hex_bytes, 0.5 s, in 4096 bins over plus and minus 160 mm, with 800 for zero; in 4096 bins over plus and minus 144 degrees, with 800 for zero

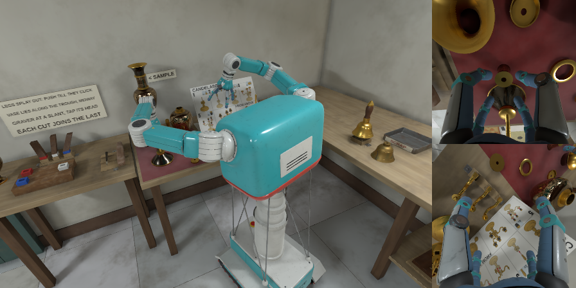R -13 485 1241, -31 94 14, -35 -26 90, 126, tips 0 -73 123, 72 0 123, 0 72 123, -72 0 123. L -392 651 1145, 0 100 0, 48 0 88, 55, tips 0 34 123, 35 0 123, 0 -35 123, -34 0 123. Base. Camera 735, -5 53 85, 100 9 0

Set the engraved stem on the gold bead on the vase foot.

8008008008008008000008008008008008008008008008008008008007F37EB9D68008008008FF800800800800800800800800800800800800800800800
